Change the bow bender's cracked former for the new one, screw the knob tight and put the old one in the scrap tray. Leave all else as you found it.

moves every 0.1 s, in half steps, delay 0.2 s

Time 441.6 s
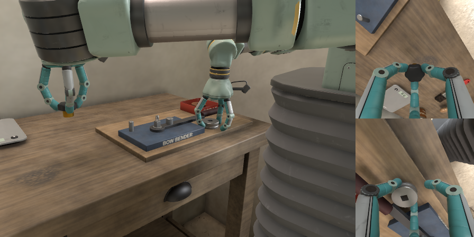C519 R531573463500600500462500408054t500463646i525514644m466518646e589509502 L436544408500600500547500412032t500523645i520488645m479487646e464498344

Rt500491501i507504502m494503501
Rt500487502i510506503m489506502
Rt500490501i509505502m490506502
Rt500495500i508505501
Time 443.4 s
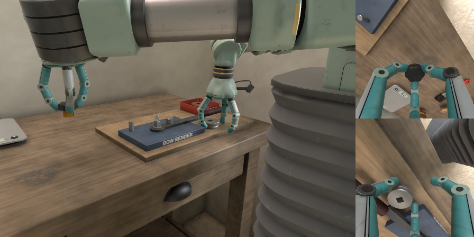C519 R532572461500600500462500408076t500454646i540523646m461523647e590508502 L436544407500600500547500412032t500523645i520488645m479487646e464498344

R502460500 Lt499470483
R504462501 Lt499470483
R504472499 Lt499470483
R502480498 Lt499471483
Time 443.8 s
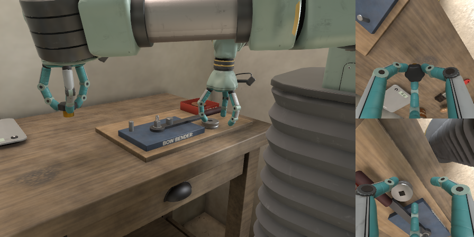C519 R533565461500600500462500408076t500454646i540523646m461523647e589504503 L436544407500600500547500412032t500523645i520488645m479487646e464498344

Lt499471483
Lt499470483
Lt499470483
Lt499470483
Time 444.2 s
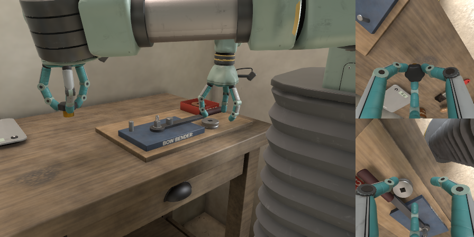C519 R532563461500600500462500408076t500454646i540523646m461523647e589502503 L436544407500600500547500412032t500523645i520488645m479487646e464498344

Lt499471483
R499498504 Lt499471483
R494500511 Lt499470483
R489508516 Lt499470483
R486520520500502500500 Lt499470483
R489532516 Lt499471483
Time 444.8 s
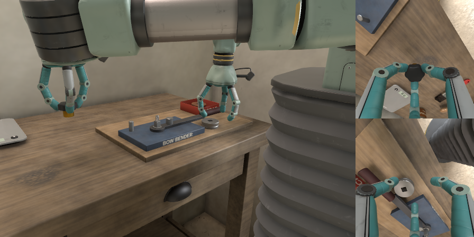C519 R531564463500600500462500408076t500454646i540523646m461523647e589503503 L436544407500600500547500412032t500523645i520488645m479487646e464498344

R494538509 Lt499471483
R500536502 Lt499471483
R502528500 Lt499470483
R504518499 Lt499470483
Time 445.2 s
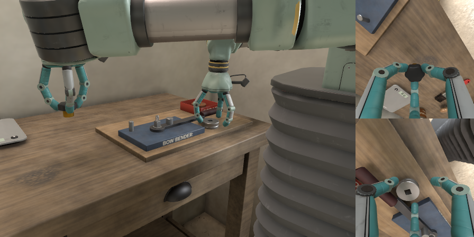C519 R529571465500600500461500408076t500454646i540523646m461523647e589507502 L436544408500600500547500412032t500523645i520488645m479487646e464498344

Lt499471483
Lt499471483i465519474
Lt499471483
Rt500508501i493496501m504497500 Lt499470483
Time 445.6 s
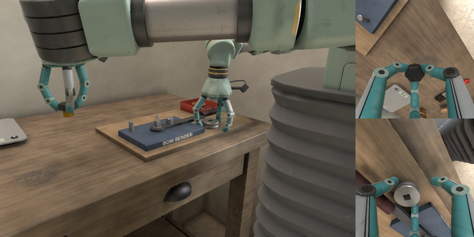C519 R529573465500600500461500408076t500454646i540523646m461523647e589508502 L436544407500600500547500412032t500523645i520488645m479487646e464498344

Rt500511501i491495501 Lt499470482m540524465
Rt500506500i496498500m504497500 Lt499471482
Rt500505500i496497500m505498500 Lt499471483m539524466
Rt500507498i492495498m508496498 Lt499471483
Rt500520494i477487491m523487492 Lt499471483
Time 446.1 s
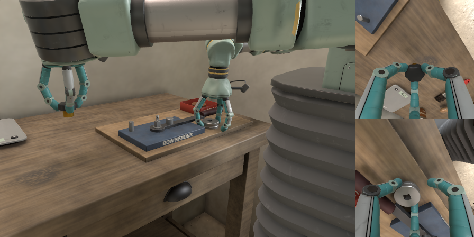C519 R529573465500600500461500408064t500461647i533519647m464521647e589508502 L436544407500600500547500412032t500523645i520488645m479487646e464498344

R502498498t500530488i467481482m534479483 Lt499471483m540524465
Rt500526490i476486487m530480486 Lt499471483
Rt500519494i495497499m522482491 Lt499471483
Rt500513496i504502503m514485495 Lt499471483m539524466
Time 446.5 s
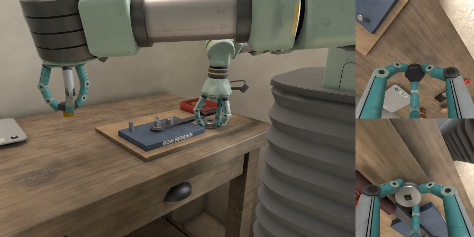C519 R529573466500600500460500408044t500465646i514508639m468522646e589508502 L436544408500600500547500412032t500523645i520488645m479487646e464498344

Rt500509498i508505504m509487497 Lt499471483
Rt500506499i509506504m505489498 Lt499471483m539524465
Rt500505499i509505503m503491499 Lt499471483m540524465
Rt500504499i507504502m502493499 Lt499471483
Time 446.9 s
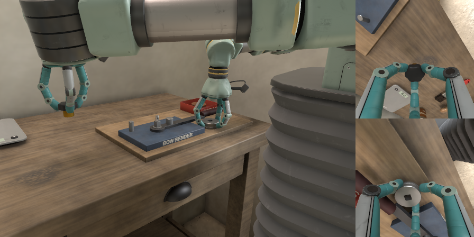C519 R529573465500600500461500408050t500463646i520512643m467521646e589508502 L436544408500600500547500412032t500523645i520488645m479487646e464498344

R505498495t500505499i504502501 Lt499471483m539524466
R512498488t500509498i498499499m507491498 Lt499471483
R520498481t500514496i492495497m513488496 Lt499471483
R522498477t500517495i488493495m518487494 Lt499471483m539524465
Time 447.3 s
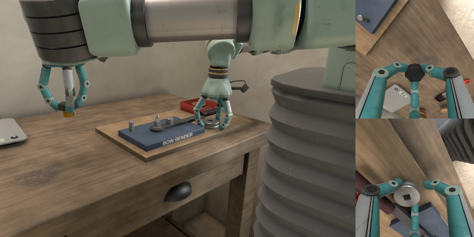C519 R530573465500600500461500408057t500462647i526515645m464519646e589508502 L436544408500600500547500412032t500523645i520488645m479487646e464498344

R520498481t500507498i496498499m510494498 Lt499471483
Rt500495501i506504502m497501500 Lt499471483
Rt500488503i510506504m489505502 Lt499471483m539524466
Rt500488502i510505502m488506501 Lt499471483
